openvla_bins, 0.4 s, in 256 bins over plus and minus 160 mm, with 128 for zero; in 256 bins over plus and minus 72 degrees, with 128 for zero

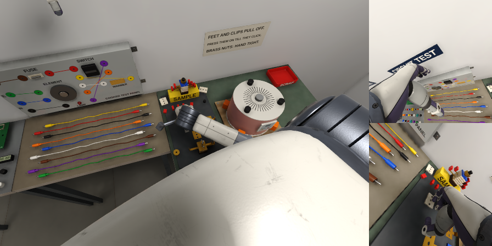R -2 1 823, 16 50 85, -27 -81 53, 29, tips 16 18 106, 15 80 111, 6 43 74, -10 40 66, -21 39 60. L -292 -274 386, 0 50 87, 56 72 -41, 96, tips 15 12 123, 21 -106 124, 4 -106 125, -13 -107 122, -28 -104 102. Base. Head -34 60. Camera 1521, 0 -50 -87

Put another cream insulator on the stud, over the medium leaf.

122 109 139 130 116 135 52 128 131 128 129 124 126 128 129 129 128 128 128 128 127 128 128 128 128 128 128 128 255 128 128 128 128 128 128 128 128 128 128 128 128 128 128 128 128 128 128 128 128
